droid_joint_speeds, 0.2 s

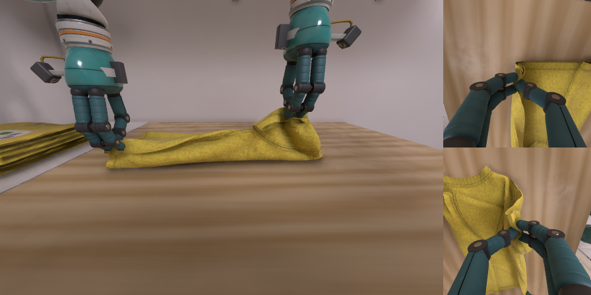R joints 110 63 -67 109 98 -95 -109, 475 -137 111, -3 0 -100, -100 -2 3, 0, tips 0 -6 142, 12 7 144, -12 7 145. L joints 99 74 -66 119 -87 89 73, 446 199 56, -3 0 -100, 100 8 -3, 0, tips 0 6 142, 12 -6 145, -12 -6 145. Torso joints 372. Base. Head 0 22. Camera 186 0 151, 93 0 -38, 0 -100 0

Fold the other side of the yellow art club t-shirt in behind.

[0.05, -0.16, -0.01, -0.43, -0.08, -0.06, -0.50, 1.00, 0.000, 0.000, 0.000, 0.000, 0.000, 0.000, 0.000, 0.000, 0.000, 0.15, -0.02, -0.14, -0.15, 0.05, -0.05, -0.10, 1.00, 0.000, 0.000, 0.000, 0.000, 0.000, 0.000, 0.000, 0.000, 0.000, -0.004, 0.000, 0.000, 0.00, 0.00, 0.00]
